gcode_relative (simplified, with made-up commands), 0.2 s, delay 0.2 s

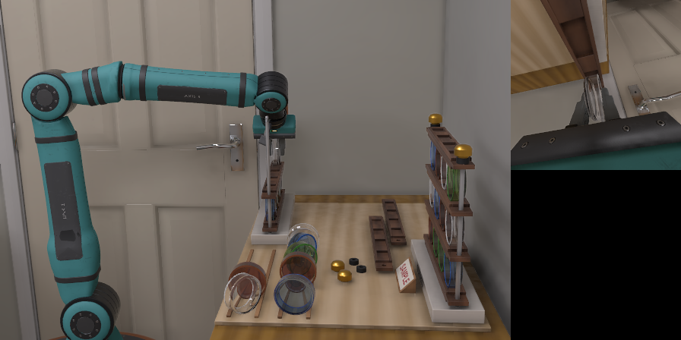R 500 309 181, -14 59 -79, -97 -23 0, 22. Camera 1047 -1423 560, -32 92 -23, 95 33 -3

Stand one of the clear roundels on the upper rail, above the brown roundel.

G91 G1 X0.0 Y0.0 Z0.0 A0.0 B0.0 C0.0 S0.0
